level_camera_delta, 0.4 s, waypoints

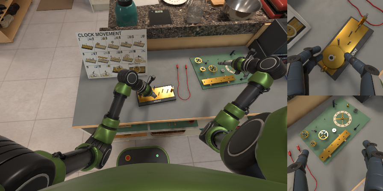R 500 620 475, 28 84 47, 86 0 -51, 126, tips 0 -75 146, 12 74 147, -12 74 147. L 35 723 395, 26 87 43, 71 13 -69, 52, tips 0 30 146, 12 -42 146, -12 -37 150. Base. Camera 822, 0 90 44, 100 0 0

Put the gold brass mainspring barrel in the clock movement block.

R500500500t500500500i500500500m500500500 L500507499500500500485t500489498i500499500m500516497 B500500500
